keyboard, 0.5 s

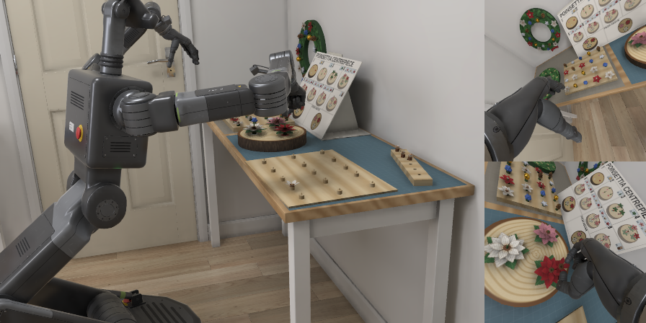R 138 399 1727, -1 100 -1, 39 2 92, 10, tips 17 29 107, 18 63 108, 6 44 67, -10 41 59, -22 40 54. L -243 237 2045, 0 100 0, -85 0 -52, 96, tips 15 12 123, 21 -106 124, 4 -106 125, -13 -107 122, -28 -104 102. Base. Camera 501, -2 30 95, 100 5 0

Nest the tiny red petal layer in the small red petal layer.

R> a4 f20 s1 k1 q1 l1 x10
